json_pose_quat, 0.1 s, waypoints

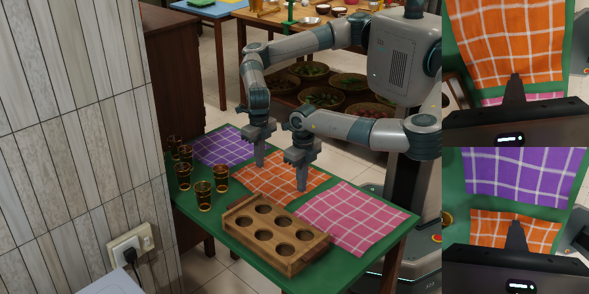R 645 -45 763, 0 0 -100, -97 -25 0, 0. L 598 149 763, 0 0 -100, -97 -26 0, 0. Base. Camera 1282 1109 1648, -33 -78 -52, -90 43 -7
{"right": {"position": [0.645, -0.045, 0.763], "rotation": [0.000, -0.792, 0.611, -0.002], "gripper": 0.000}, "left": {"position": [0.598, 0.149, 0.763], "rotation": [0.002, -0.794, 0.608, 0.001], "gripper": 0.000}, "base": [0.000, 0.000, 0.000]}

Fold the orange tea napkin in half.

{"right": {"position": [0.646, -0.047, 0.767], "rotation": [-0.002, -0.795, 0.607, 0.002], "gripper": 0.040}, "left": {"position": [0.599, 0.149, 0.767], "rotation": [0.001, -0.796, 0.605, -0.001], "gripper": 0.040}}
